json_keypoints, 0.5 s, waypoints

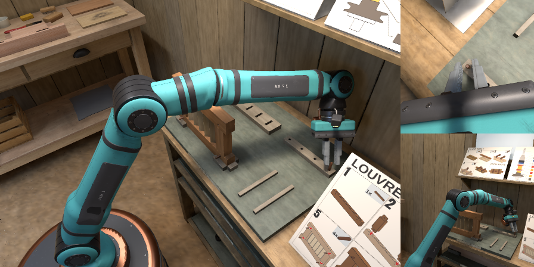R 826 -360 81, -33 -47 -82, -82 58 0, 20. Base. Camera 246 -649 771, 33 64 -70, 84 -54 -9
{"arm": {"points": [865.8, -303.5, 179.2, 842.3, -371.5, 81.1, 810.0, -348.7, 81.0]}, "base": [0.0, 0.0, 0.000]}

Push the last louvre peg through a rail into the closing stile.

{"arm": {"points": [865.6, -304.5, 177.8, 839.9, -369.7, 79.0, 812.5, -350.5, 79.1]}, "base": [-0.3, 0.2, 0.000]}
